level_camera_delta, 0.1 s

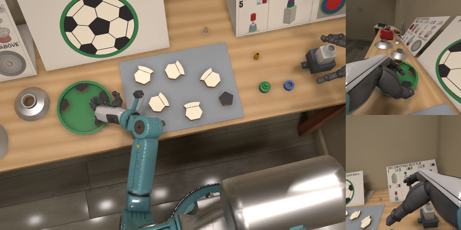R 407 1082 430, -78 59 20, 15 -13 98, 96, tips 15 -12 123, 21 106 124, 4 106 125. L -214 1296 388, -20 64 74, 96 -1 27, 29, tips 15 -16 125, 15 -77 125, 6 -43 73. Base. Camera 1352, 0 97 25, 100 0 0

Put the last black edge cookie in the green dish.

R500500500 L552501476501493501500t500500500i501499500m500500501 B500500500
